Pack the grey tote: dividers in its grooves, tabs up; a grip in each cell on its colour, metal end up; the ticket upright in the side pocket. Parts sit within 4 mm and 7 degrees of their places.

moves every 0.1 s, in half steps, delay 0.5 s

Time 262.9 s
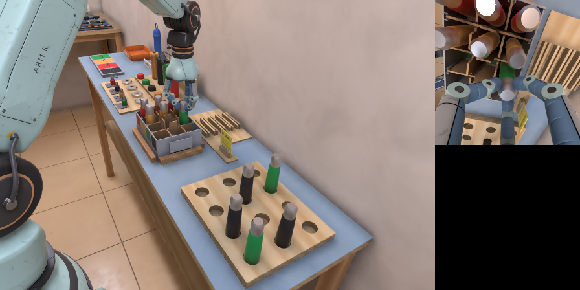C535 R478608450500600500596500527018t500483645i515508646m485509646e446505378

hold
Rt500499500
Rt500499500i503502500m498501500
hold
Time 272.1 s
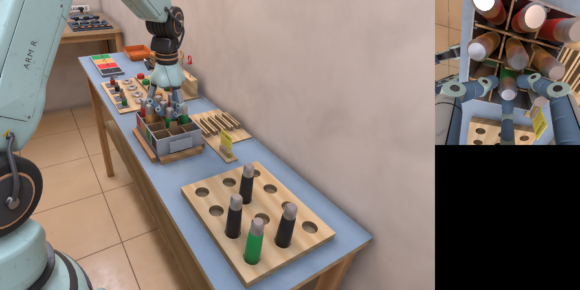C535 R468609444500600500596500527030t500477646i520511646m480512646e442501374

R539454420
R545472407
R547488405
R548494404
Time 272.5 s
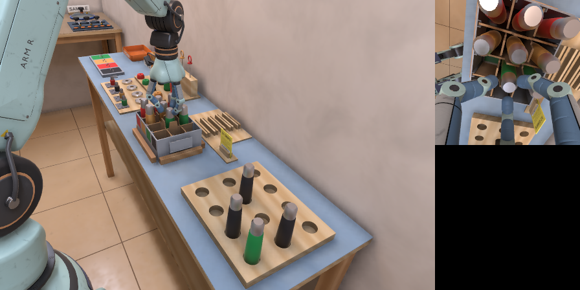C535 R468605443500600500596500527030t500476646i520512646m480512646e442499372

R548500404
R548504404
R550504401
R548504404
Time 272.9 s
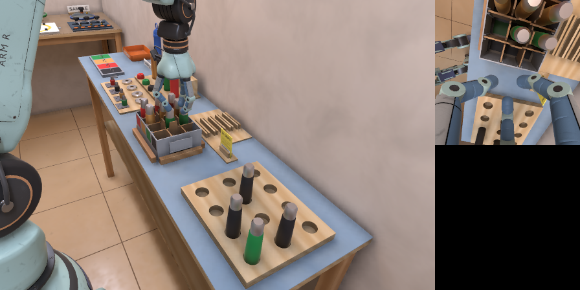C535 R478596425500600501596500527030t500477646i520512646m480512646e440493359

R550506401
R550504401
R548504404
R548504404
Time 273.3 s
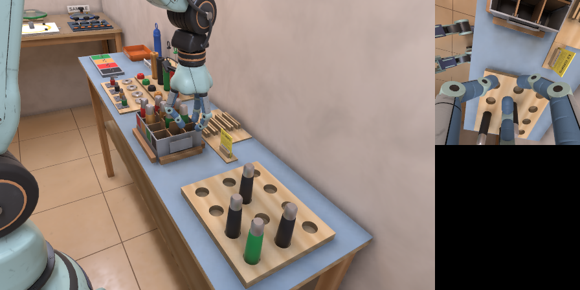C535 R489596405500600501596500527030t500477646i520512646m480512646e438489349

R548506404
R550506403
R550506403
R548506404
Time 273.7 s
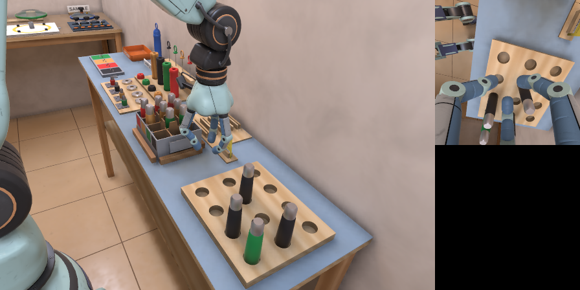C535 R500597383500600501596500527030t500476646i520512646m480512646e437487344

R548508404
R547510411
R535512437
R520512461
